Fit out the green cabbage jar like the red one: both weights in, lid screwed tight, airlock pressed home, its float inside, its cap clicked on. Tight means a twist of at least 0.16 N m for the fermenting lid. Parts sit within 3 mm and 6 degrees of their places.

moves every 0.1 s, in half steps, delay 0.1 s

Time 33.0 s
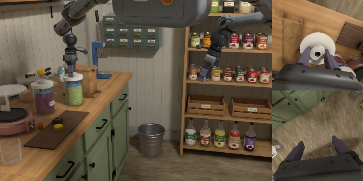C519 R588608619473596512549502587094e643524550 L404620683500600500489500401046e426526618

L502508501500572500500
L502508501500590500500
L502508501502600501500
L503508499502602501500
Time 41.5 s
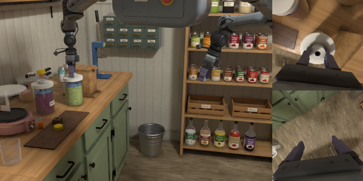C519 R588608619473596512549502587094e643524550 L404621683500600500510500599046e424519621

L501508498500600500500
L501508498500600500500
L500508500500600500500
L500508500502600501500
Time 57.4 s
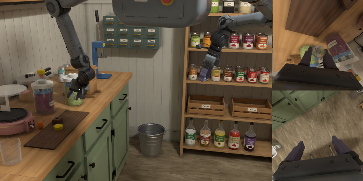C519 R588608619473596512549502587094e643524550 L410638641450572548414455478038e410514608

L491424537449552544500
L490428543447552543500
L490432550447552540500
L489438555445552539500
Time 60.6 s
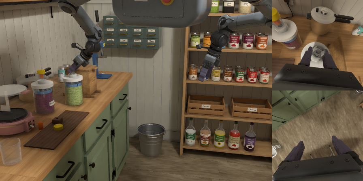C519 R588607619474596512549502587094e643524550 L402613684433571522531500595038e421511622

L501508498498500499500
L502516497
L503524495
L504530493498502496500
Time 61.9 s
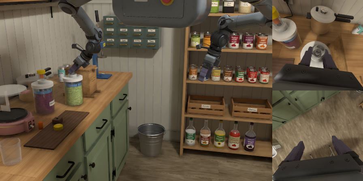C519 R588608619474596512549502587094e643524550 L402614684433571523532499595038e422511622

hold
hold
L497494501500498500519
hold
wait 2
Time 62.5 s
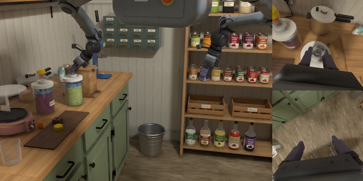C519 R588607619474596512549502587094e643523550 L402614684433571523531499595038e422511622

hold
hold
hold
hold
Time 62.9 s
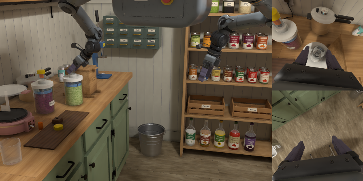C519 R588607619474596512549502587094e643523550 L402613684433571522531499595057e421511622

L504494498
L511482497
L518464490
L523444479
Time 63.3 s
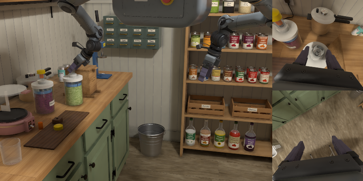C519 R588607619473596512549502587094e643524550 L403611683433571522531499595057e421510622

L515444460498500499477
L505458439
L492480418
L484504408
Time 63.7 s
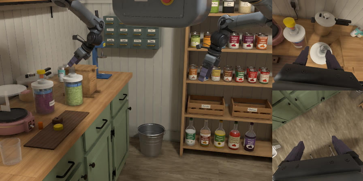C519 R588607619473596512549502587094e643524550 L406600672433571522531499595050e414503617

L479520405498500499500
L479528405
L478534406
L476540410499500497500
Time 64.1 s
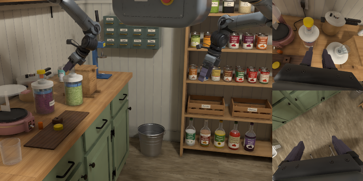C519 R588607619473596512549502587094e643524550 L402604651434572522531500595034e408498610

L475542411
L475542411
L477544412498500499500
L477548412
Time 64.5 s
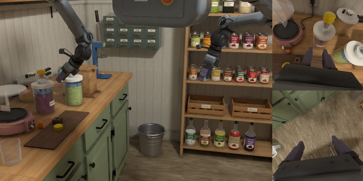C519 R588607619473596512549502587094e643524550 L396614631434572522531500595034e405496606

L476550414499500497500
L475552416
L474552420
L478554422499500497500
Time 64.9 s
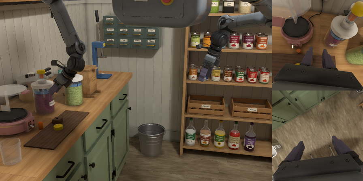C519 R588607619473596512549502587094e643524550 L391625612435573521531500595034e404499605

L477556424e513544506
L474560428
L478562441
L477558453498500499500
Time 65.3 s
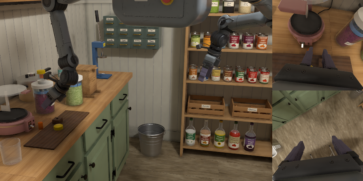C519 R588607619474596512549502587094e643523550 L385638596436574521531500595034e407509606

L482546472
L490526489
L495512497
hold
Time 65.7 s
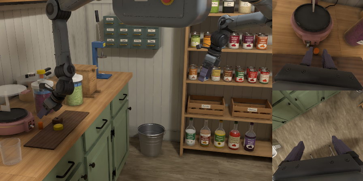C519 R588607619474596512549502587094e643523550 L382647591436574521531500595034e411519605

hold
hold
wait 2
L494510501
L489520503
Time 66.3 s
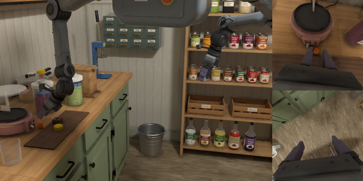C519 R588607619473596512549502587094e643523550 L382647591436574521531500595034e411520605

L482532506
L477538507
L481530504
L489518503
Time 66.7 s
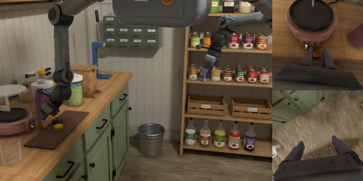C519 R588607619474596512549502587094e643523550 L377654592436574521531500595034e413526604

hold
hold
L499500502500500500485
hold
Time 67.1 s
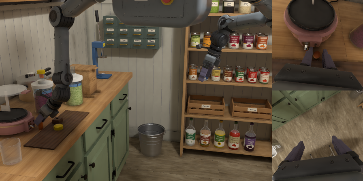C519 R588607619474596512549502587094e643523550 L377656592436574521531500595034e414528604

L500500500
hold
hold
hold
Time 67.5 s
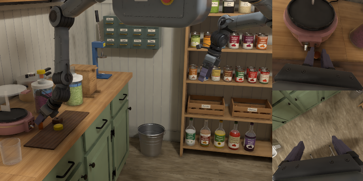C519 R588607619474596512549502587094e643523550 L376656592436574521531500595023e414528604

hold
hold
L509486501
L517470503500502500500
L523450519500506500500
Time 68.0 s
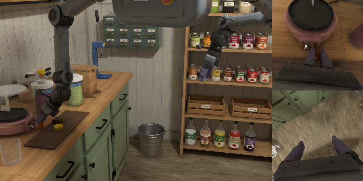C519 R588607619474596512549502587094e643523550 L378654593436574521531500595022e414527604

L527436536498510499500
L528430557499512497500
L527430571499516497500
L523432580499518497500
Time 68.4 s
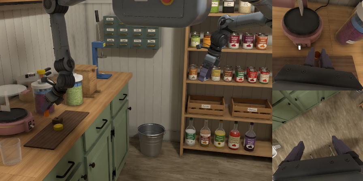C519 R588607619473596512549502587094e643523550 L384639602439575525539501592022e408512606

L522434586501518498500
L522436589500518500500
L522438589500518500500
L519440590501516498500
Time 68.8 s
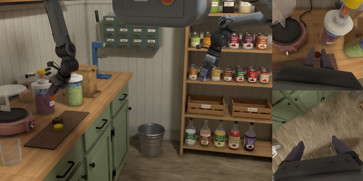C519 R588608619473596512549502587094e643524550 L389625621444576533551501586022e403496602

L519440590501516498500
L519440590500518500500e486464473
L519442590500518500500
L518444592502516501500
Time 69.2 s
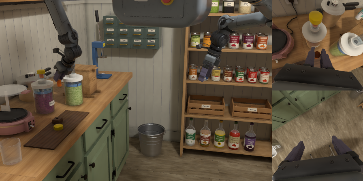C519 R588608619473596512549502587094e643524550 L393611641449576540562500578022e400486597

L519444594502516501500
L519446594502518501500
L518446596502518501500
L520454597502518501500
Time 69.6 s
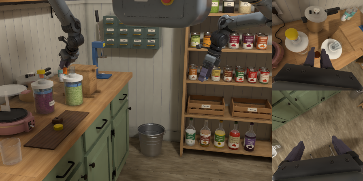C519 R588607619473596512549502587094e643524550 L397599662454575548572500569022e399482595

L520462597502516501500
L516480583502514501500
L514496565502512501500
L509506539
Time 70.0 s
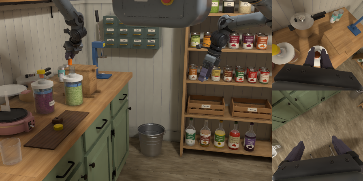C519 R588607619474596512549502587094e643524550 L401592682460574553580500560022e400484598

L502508515
L499506502
L501504498500502500500
hold
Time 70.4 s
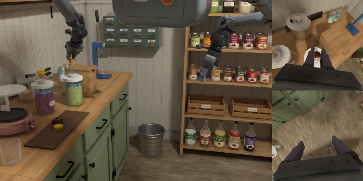C519 R588607619474596512549502587094e643524550 L402594685461574554581500559022e401487600

L500500500
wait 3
L500504500
L500512500
L500524500
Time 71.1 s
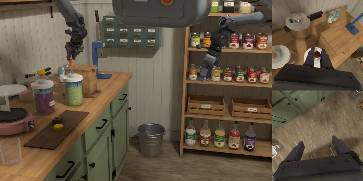C519 R588607619473596512549502587094e643524550 L402594685461574555581500558022e401487600

L500532500
L500532500
L500530500
L500520500
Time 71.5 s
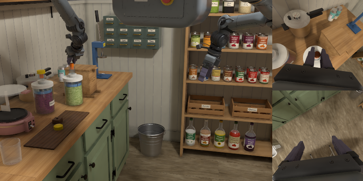C519 R588607619474596512549502587094e643524550 L402601685461574555581500558022e403490603

L500510500500500500512
hold
L500502500
hold
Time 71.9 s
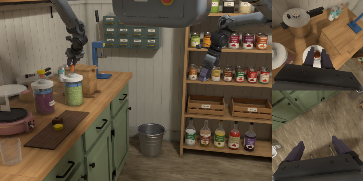C519 R588607619474596512549502587094e643524550 L402603685461574555581500558032e403492604

hold
hold
hold
hold
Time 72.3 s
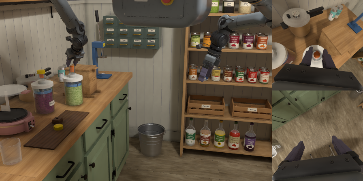C519 R588607619473596512549502587094e643524550 L402603685461574555581500558034e403492604

L501490491
L504484479500500500527
L507488455498500499500
L510498431497500498500
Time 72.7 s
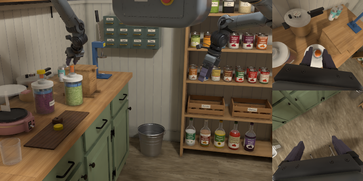C519 R588607619473596512549502587094e643524550 L402601682461574555581500558034e402490603

L506514414495500497500
L504530406495500497500e489484476
L504538403497500498500
L503542405497500498500
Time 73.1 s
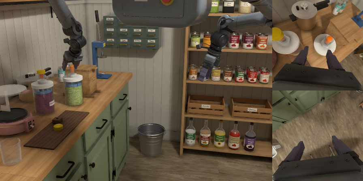C519 R588607619473596512549502587094e643524550 L404605663463577552581500558061e400485597

L499546403495500497500
L501546404495500497500
L501548404495500497500
L501548404495500497500
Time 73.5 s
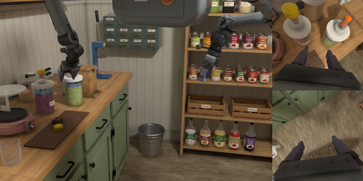C519 R588608619473596512549502587094e643523550 L404615641464579549581501559061e400485597

L502550407495500497500
L500550408496500495500
L500550408
L499550410497500498500
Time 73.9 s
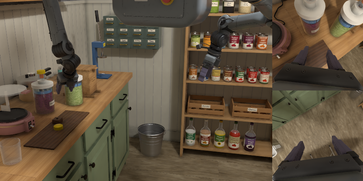C519 R588607619474596512549502587094e643523550 L404626620466582547581500559061e402493601

L501552411495500497500
L498554412495500497500
L497556414495500497500
L499556419497500498500
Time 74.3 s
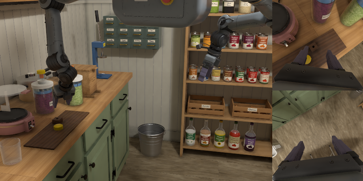C519 R588607619474596512549502587094e643523550 L404638601468584544581500559061e405508602

L496554434497500498500
L496548450
L497532475498500499500e504532482
L499518490e498512485
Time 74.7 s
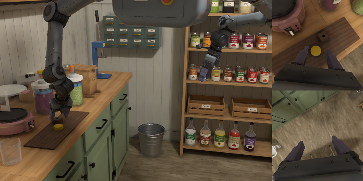C519 R588607619474596512549502587094e643523550 L404649587470585542581500558061e409524600

L497508498
hold
hold
hold
hold
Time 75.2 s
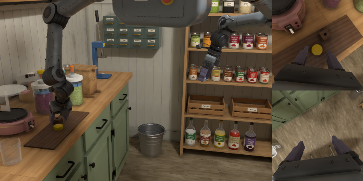C519 R588608619474596512549502587094e643523550 L403651587470586542581500558061e409526598

hold
L498506503
L496514507
L494524510
L491532511
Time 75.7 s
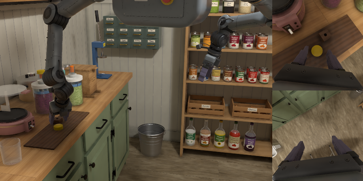C519 R588607619474596512549502587094e643523550 L403653588470586542581500558061e409526598

L493532512
L492528509
L495520508
L497512505
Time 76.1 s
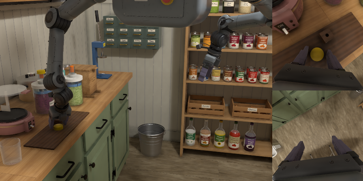C519 R588607619474596512549502587094e643523550 L401660590470586542581500558061e411530597

hold
hold
L499500497500500500472
hold
L500500500
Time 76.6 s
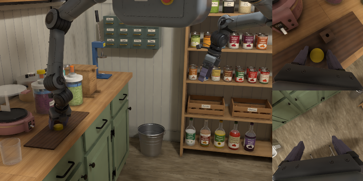C519 R588607619474596512549502587094e643523550 L401661591470586542581500558061e412531596

hold
hold
hold
hold
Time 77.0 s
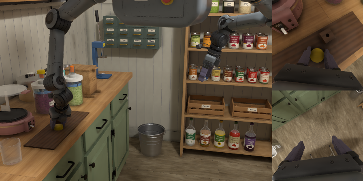C519 R588607619474596512549502587094e643523550 L401661591470586542581500558044e412531596

hold
L499488502
L500470504
L499448516
L502434532
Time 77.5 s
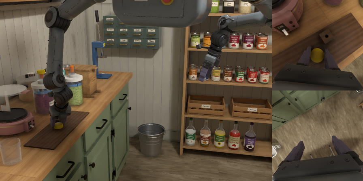C519 R588607619474596512549502587094e643523550 L401658591470586542581500558044e411528597

L500428549
L501428562
L501432571
L502438577
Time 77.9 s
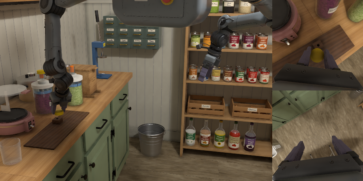C519 R588608619473596512549502587094e643523550 L401642601470586542581500559044e405512601

L501440578
L501442581
L500444583
L501444585
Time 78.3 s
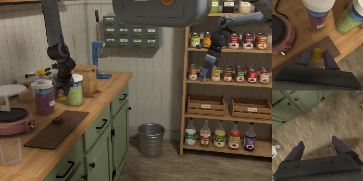C519 R588608619473596512549502587094e643523550 L401628618470586542581500558044e402493601

L501446585
L500446587
L502448588e494470482
L501450590e495482485
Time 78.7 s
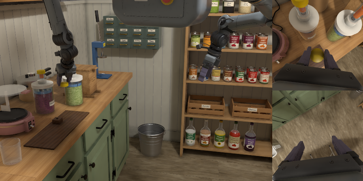C519 R588608619473596512549502587094e643523550 L401616637470586542581500558044e401482598

L501452590e499490494
L501454590e500498500
L502458591e501506503
L502460591
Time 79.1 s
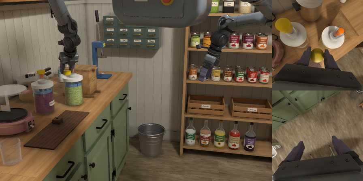C519 R588607619474596512549502587094e643523550 L401605657470586542581500558044e400479596

L501468593
L502478591
L503492575
L501506555
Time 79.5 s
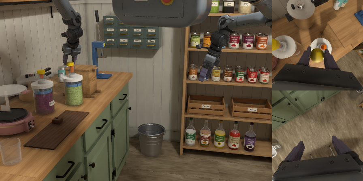C519 R588608619474596512549502587094e643523550 L402598678470586542581500558044e401484600

L500512531
L500510512
hold
hold
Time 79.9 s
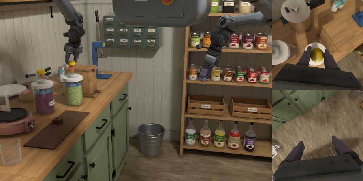C519 R588607619474596512549502587094e643523550 L402600686470586542581500558044e403489604

hold
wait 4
L500504500
L500508500
L502514501
